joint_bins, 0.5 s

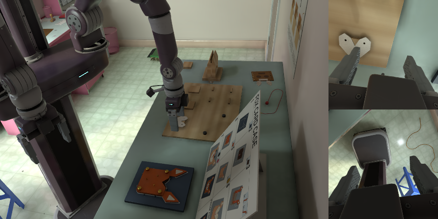R joints -5 7 32 131 0 10 5, 287 -169 221, 0 0 -100, 0 -100 0, 94. L joints 13 38 43 91 4 7 8, 387 264 72, 1 -1 -100, 42 -91 1, 82. Torso joints 803. Base. Camera 962 -363 746, -58 57 -59, 75 65 -11

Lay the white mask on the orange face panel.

128 128 128 128 128 128 128 255 158 137 134 121 133 119 91 224 128 128 128 128
